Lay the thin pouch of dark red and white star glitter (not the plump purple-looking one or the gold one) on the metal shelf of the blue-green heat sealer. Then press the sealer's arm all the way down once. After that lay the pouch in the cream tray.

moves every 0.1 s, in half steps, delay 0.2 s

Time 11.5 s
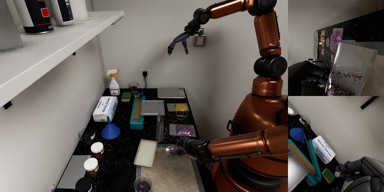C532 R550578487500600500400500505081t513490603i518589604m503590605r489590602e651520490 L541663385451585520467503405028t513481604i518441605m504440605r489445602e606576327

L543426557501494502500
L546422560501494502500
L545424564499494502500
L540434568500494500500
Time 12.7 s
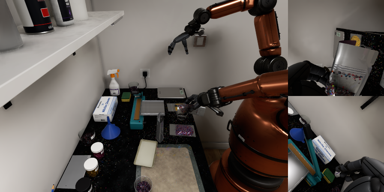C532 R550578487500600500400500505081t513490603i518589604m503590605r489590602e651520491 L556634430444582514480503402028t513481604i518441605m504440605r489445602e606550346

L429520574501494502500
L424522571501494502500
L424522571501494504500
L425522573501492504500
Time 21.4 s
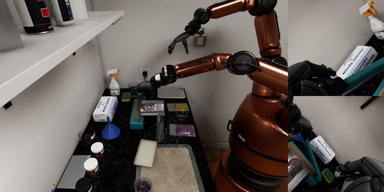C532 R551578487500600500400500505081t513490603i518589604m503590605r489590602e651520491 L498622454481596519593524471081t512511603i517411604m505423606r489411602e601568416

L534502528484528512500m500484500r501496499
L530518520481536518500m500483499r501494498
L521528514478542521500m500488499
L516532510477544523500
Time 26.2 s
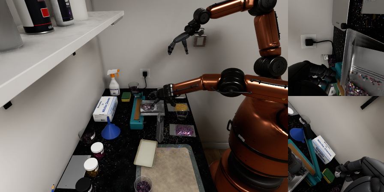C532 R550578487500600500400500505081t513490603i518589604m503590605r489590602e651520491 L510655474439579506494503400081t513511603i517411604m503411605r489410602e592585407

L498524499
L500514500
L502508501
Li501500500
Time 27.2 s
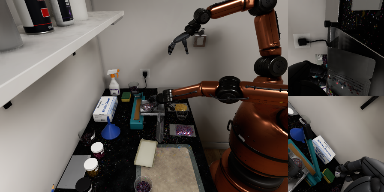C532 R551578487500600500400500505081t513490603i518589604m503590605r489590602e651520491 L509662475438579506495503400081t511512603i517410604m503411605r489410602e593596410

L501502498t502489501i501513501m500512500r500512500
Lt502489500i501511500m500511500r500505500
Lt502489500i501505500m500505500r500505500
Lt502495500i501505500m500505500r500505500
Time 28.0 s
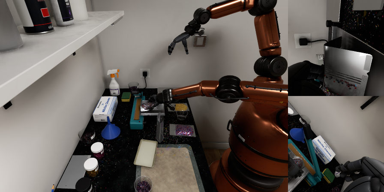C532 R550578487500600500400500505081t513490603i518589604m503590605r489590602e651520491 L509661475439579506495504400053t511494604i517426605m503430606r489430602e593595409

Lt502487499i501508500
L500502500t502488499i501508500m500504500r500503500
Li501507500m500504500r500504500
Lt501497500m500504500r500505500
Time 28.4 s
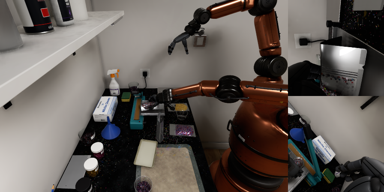C532 R550578487500600500400500505081t513490603i518589604m503590605r489590602e651520491 L509661475439579506495504400042t512485604i517430605m504432605r489434602e593595409

L503502497m500504500r500505500
Lt500501500
L501500498t500502500r500503500
L500498500m500502500
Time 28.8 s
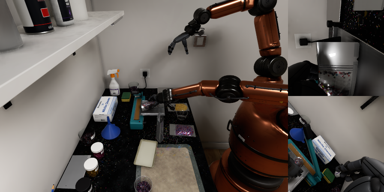C532 R550578487500600500400500505081t513490603i518589604m503590605r489590602e651520491 L509661475439579506495504400033t513481604i517434605m504436605r489439602e593595409

L500496500m500501500
L502492499
L506480500t500501500r500501500
L511468499
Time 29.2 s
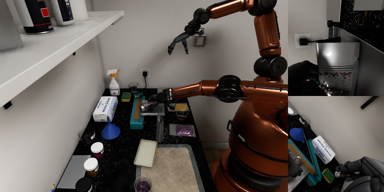C532 R550578487500600500400500505081t513490603i518589604m503590605r489590602e651520491 L509661475439579506495503400034t513483604i518436605m504438605r489441602e593594409

L515458500
L521452499
L521458499
L515470498
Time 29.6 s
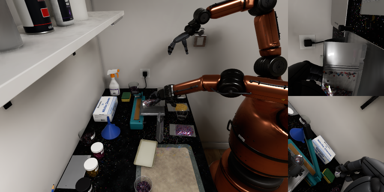C532 R550578487500600500400500505081t513490603i518589604m503590605r489590602e651520491 L511654475439579506495503400035t513484604i518436605m504438605r489442602e592586407

L508484500
hold
hold
hold
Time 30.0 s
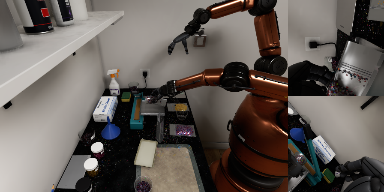C532 R550578487500600500400500505081t513490603i518589604m503590605r489590602e651520491 L514649475439579506495503400035t513485604i518436605m504438605r489442602e593578405

hold
hold
hold
hold
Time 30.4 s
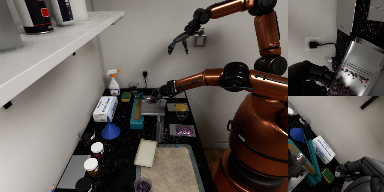C532 R550578487500600500400500505081t513490603i518589604m503590605r489590602e651520491 L514649475439579506495503400035t513485604i518436605m504438605r489442602e593578405

hold
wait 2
L501492490502496501500
L502482478504492501500
L502468461504488499500
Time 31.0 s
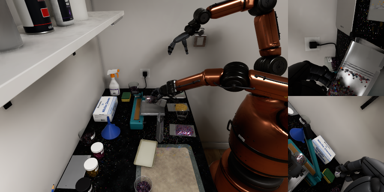C532 R550578487500600500400500505081t513490603i518589604m503590605r489590602e651520491 L514649474439579506495503400035t513485604i518436605m504438605r489442602e593578405

L502456445507482498500
L502444428509476498500
L505436419511472499500
L506434415511470499500
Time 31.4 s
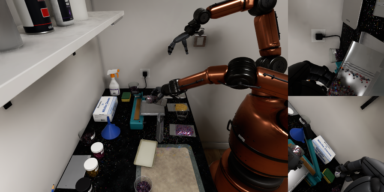C532 R550578487500600500400500505081t513490603i518589604m503590605r489590602e651520491 L514641465439579502506508401035t513485604i518436605m504438605r489442602e592570396

L504434414511468499500
L500440413511470499500e523454427
L495448410511470499500e522464431
L487462408509470496500e520476439
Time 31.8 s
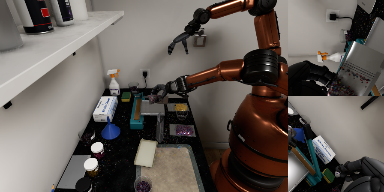C532 R550578487500600500400500505081t513490603i518589604m503590605r489590602e651520491 L515627446440579495529516406035t513485604i518436605m504438605r489442602e595557379

L477474405509470496500e517488444
L469490403511470499500e509502449
L464498402511468499500e504510452
L460504399511470499500e503512457
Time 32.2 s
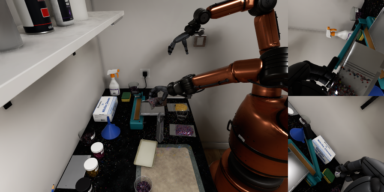C532 R550578487500600500400500505081t513490603i518589604m503590605r489590602e651520491 L511621426443581488549522416035t513485604i518436605m504438605r489442602e599552365

L460506399511470499500e501514463
L463510404511470499500
L467518413511468499500
L473536431510468501500
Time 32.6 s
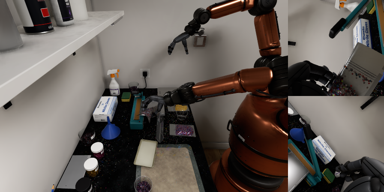C532 R550578487500600500400500505081t513490603i518589604m503590605r489590602e651519491 L503622404447583482567528431035t513485604i518436605m504438605r489442602e600554356

L481556454510470501500
L491578477511470499500
L498594493511470499500e471578499
L501604502511470499500e472586505
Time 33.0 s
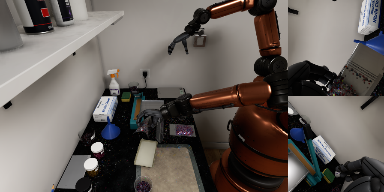C532 R550578487500600500400500505081t513490603i518589604m503590605r489590602e651519491 L498631391452585478581532450035t513485604i518436605m504438605r489442602e598562351

L503606505509472498500e473586516
L502600507509476498500e478582519
L502594507506480500500
L501580504504488501500
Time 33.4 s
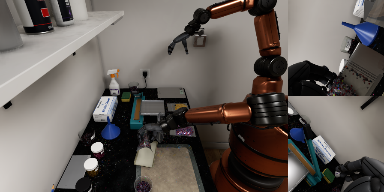C532 R550578487500600500400500505081t513490603i518589604m503590605r489590602e651520490 L499653391458587475589534471035t513485604i518436605m504438605r489442602e592579352

L501566504502494501500
L499550502
L499534502
L502520501
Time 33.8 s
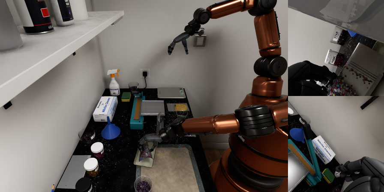C532 R550578487500600500400500505081t513490603i518589604m503590605r489590602e651520490 L499670392461588474592535480035t513485604i518436605m504438605r489442602e589593356

L502510501i500499500
Lt499505501i500495501m500495501r500494501
Lt499514502i500486501m500485501r500484501
L500498500t499520500i500484500m500479500r500478500
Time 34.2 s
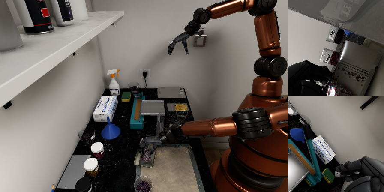C532 R550578487500600500400500505081t513490603i518589604m503590605r489590602e651520490 L499674392460588474591535479036t513485604i518435605m504438605r489441602e589597358

Lt500518499i500486499m500483499r500483500
Lt501515498r500488499
L502502501t502512498i500496500r500494499
Lt503510498m500499500
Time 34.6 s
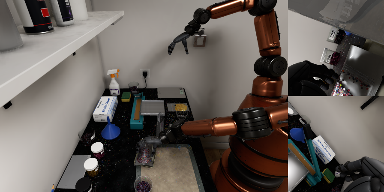C532 R550578487500600500400500505081t513490603i518589604m503590605r489590602e651520490 L499673393460588474591535479071t511501605i518418605m503417605r489420603e589597358

Lt504507498
hold
Lt504503499
Lt505502500
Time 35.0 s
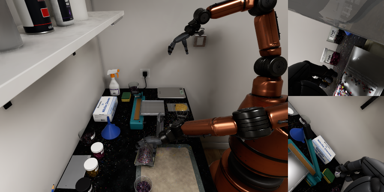C532 R550578487500600500400500505081t513490603i518589604m503590605r489590602e651520491 L499673393461588474591535479081t511509603i518415606m503415605r489415602e589597358

Lt505501500
L502504501t505500500
L502502501t505499500
L502498501t505499501
L502488501t504503499i500496499m500495500r500495500
L506474500e504482486
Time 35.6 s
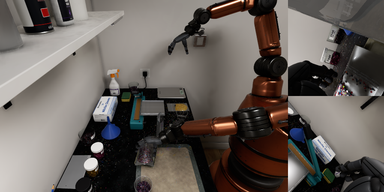C532 R550578487500600500400500505081t513490603i518589604m503590605r489590602e651520490 L499673392461588474591535479081t513509603i518415606m503415605r489415602e589596358

L513458499t498502499e505470483
L523442498t497500500e508452475
L532430496t497499501i500499500e514436471
L541420494e518426470
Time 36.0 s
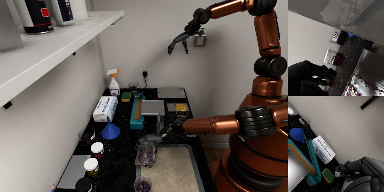C532 R550578487500600500400500505081t513490603i518589604m503590605r489590602e651520490 L500668392461588474591535479081t516512603i518412605m503411605r489410602e589592356

L545422495e522428471
L541432494e523436477
L532446496e519452484
L521464499
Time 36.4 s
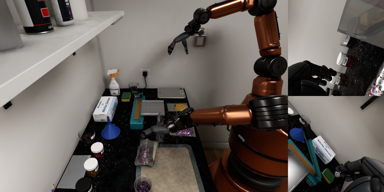C532 R550578487500600500400500505081t513490603i518589604m503590605r489590602e651520491 L508652391460588474591535480081t513511603i518412605m503410605r489410602e593578349

L513480499
L504490499
hold
hold
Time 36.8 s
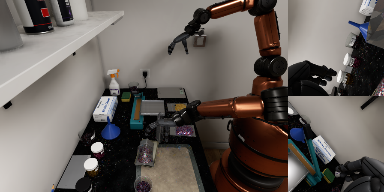C532 R550578487500600500400500505081t513490603i518589604m503590605r489590602e651520491 L513644391461588474591535480081t513511603i518412605m503410605r489410602e596570346

hold
hold
hold
hold
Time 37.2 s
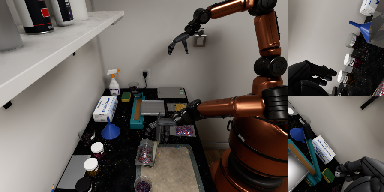C532 R550578487500600500400500505081t513490603i518589604m503590605r489590602e651520491 L513643391461588474591535480081t513511603i518412605m503410605r489410602e597570346

hold
hold
hold
hold
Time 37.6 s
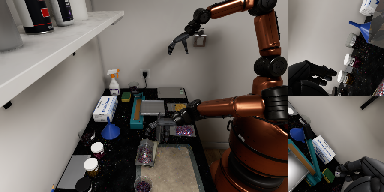C532 R550578487500600500400500505081t513490603i518589604m503590605r489590602e651520490 L513643391461588474591535480081t513511603i518412605m503410605r489410602e597570346

done
